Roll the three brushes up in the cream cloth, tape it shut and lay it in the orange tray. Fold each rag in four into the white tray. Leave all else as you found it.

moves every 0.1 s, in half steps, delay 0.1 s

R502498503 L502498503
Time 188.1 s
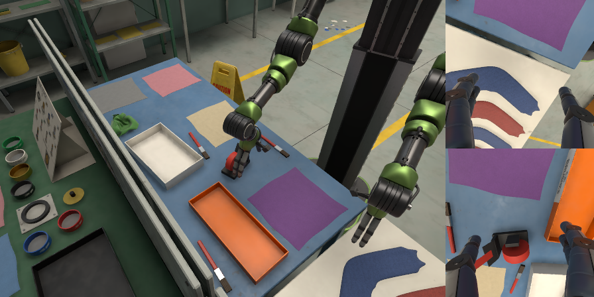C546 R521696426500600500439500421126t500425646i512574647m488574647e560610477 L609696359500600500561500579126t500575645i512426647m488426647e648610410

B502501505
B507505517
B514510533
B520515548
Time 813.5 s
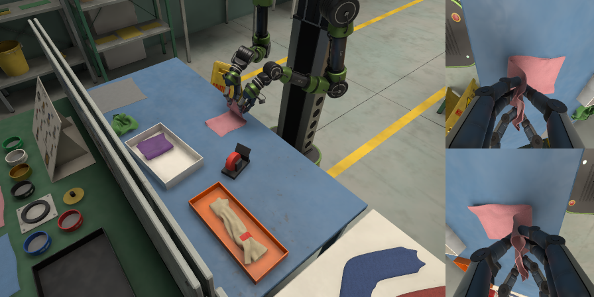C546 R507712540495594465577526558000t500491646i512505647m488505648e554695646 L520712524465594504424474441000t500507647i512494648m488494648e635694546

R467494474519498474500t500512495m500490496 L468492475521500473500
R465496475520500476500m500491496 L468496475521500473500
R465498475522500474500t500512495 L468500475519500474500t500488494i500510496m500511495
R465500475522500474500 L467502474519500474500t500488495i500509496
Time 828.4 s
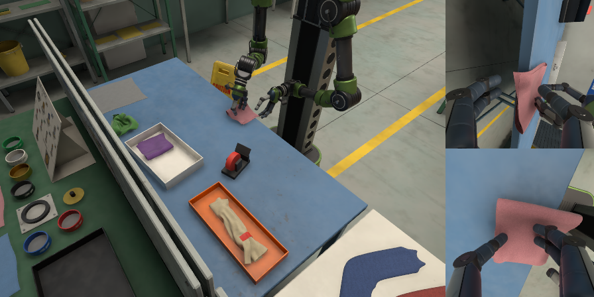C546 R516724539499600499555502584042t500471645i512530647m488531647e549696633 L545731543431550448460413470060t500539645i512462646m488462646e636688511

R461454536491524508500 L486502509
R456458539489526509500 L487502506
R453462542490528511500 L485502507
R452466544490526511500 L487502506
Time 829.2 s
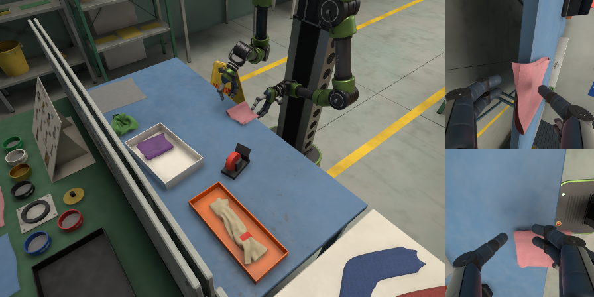C546 R501710552486598488576518562039t500471645i512528646m488528646e552696640 L540732545431550448460413470060t500539645i512462646m488462646e635690516

R459482540493520511500 L489502505
R469488529495514508500 L490500504
R480492520497510507500
R490496511 L498500501
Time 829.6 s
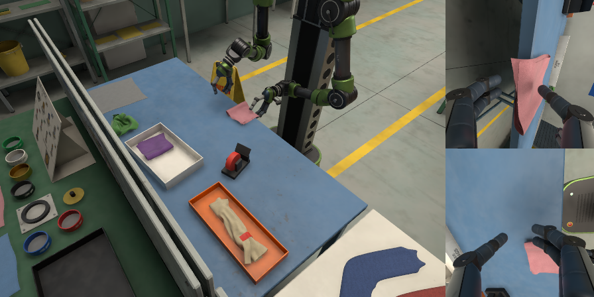C546 R493707558478597486582526552039t500471645i512528646m488528646e555695644 L538733546431550448460413470060t500539645i512462646m488462646e635691518

hold
hold
hold
L497500499
L493500497
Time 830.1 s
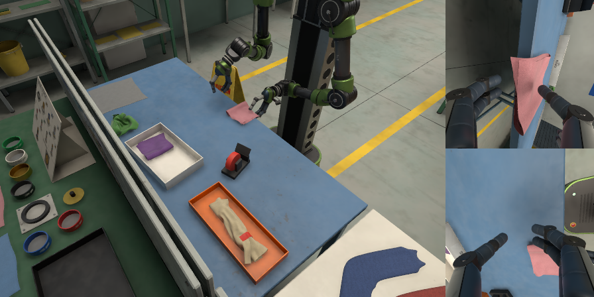C546 R492706560477596486582527550039t500471645i512528646m488528646e556695645 L537733546431550448460413470060t500539645i512462646m488462646e635691518

L487500494
L482500490502500499500
L478500488
L477498486
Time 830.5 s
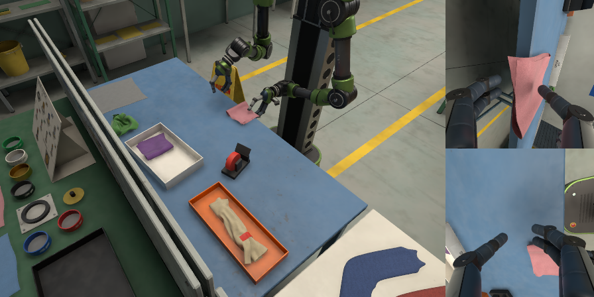C546 R492706560477596486582527550039t500471645i512528646m488528646e556695645 L535733545431550448460413470060t500539645i512462646m488462646e636691520

L481498488t500495500i500504500m500504500
L487496491t500497500i500503500m500503500
Lt500497500
L499494498t500492498i500507499m500507499
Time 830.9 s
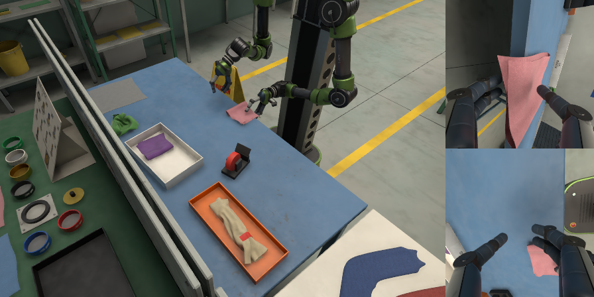C546 R492706560477596486582527550039t500471645i512528646m488528646e556695645 L532733543431551448460414469055t500536645i512464646m488464647e637691522

L501494502t500499500i500501500m500501500
L504494502t500494500i500505500m500505500
L504496502t500498501i500502501
L504496502t500497500i500502500m500502500
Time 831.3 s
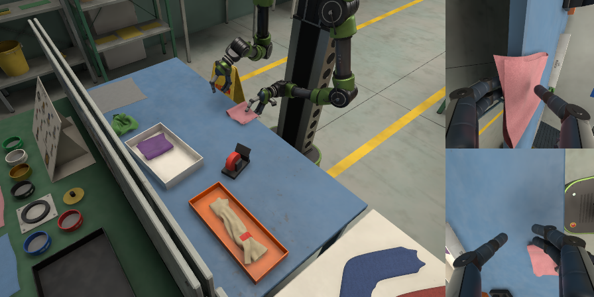C546 R492706560477596486582527550039t500471645i512528646m488528646e556695645 L532732542431551448460414469048t500533645i512467646m488468646e637691522

L504496502t500492498i500507499m500507499
L505496504t500496500i500505500m500505500
Lt500496500
L502496503t500498502i500504501m500504501
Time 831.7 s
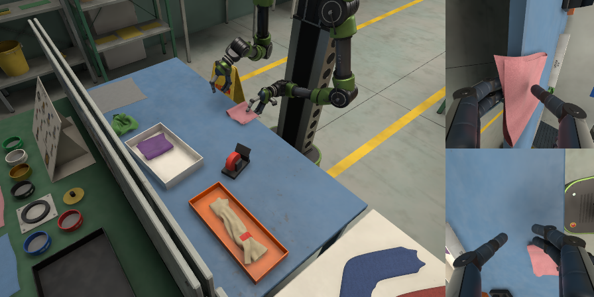C546 R492706560477596486582527550039t500471645i512528646m488528646e556695645 L532731543431551448460414469035t500526644i512473646m488474646e637691521

L502496503t500497501i500504501m500504501
L505496504t500496500i500505500m500504500
Lt500495500i500506500m500505500
L504498502t500496499i500503499m500503499
